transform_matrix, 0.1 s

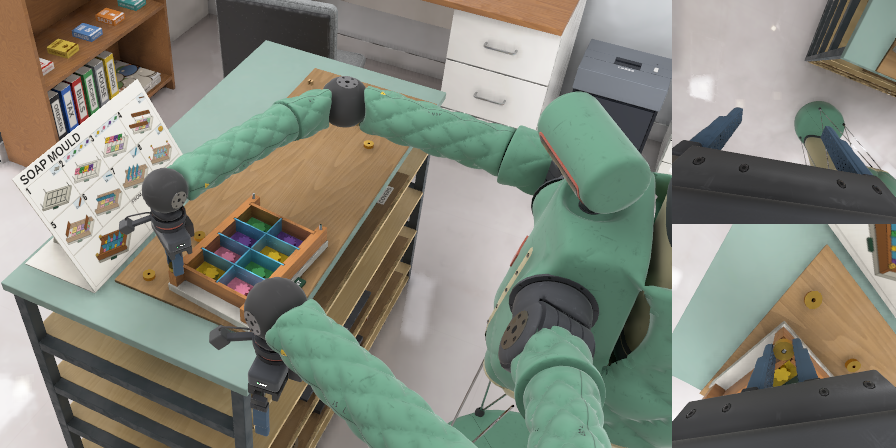R 839 164 83, 0 0 -100, 75 -66 0, 25. L 467 509 263, 0 0 -100, 0 -100 0, 110. Base. Camera 202 1159 1289, 20 -70 -68, -95 -32 5
right matrix: 0.656 0.755 -0.001 0.839 0.755 -0.656 -0.001 0.164 -0.002 0.000 -1.000 0.083; gripper: 0.025
left matrix: 1.000 0.001 -0.002 0.467 0.001 -1.000 -0.002 0.509 -0.002 0.002 -1.000 0.263; gripper: 0.110
base: 0.000 0.000 0.000

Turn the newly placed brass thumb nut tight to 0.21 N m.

right matrix: 0.669 0.743 0.001 0.840 0.743 -0.669 -0.001 0.164 0.000 0.002 -1.000 0.084; gripper: 0.018
left matrix: 1.000 0.000 -0.002 0.467 0.000 -1.000 -0.001 0.510 -0.002 0.001 -1.000 0.263
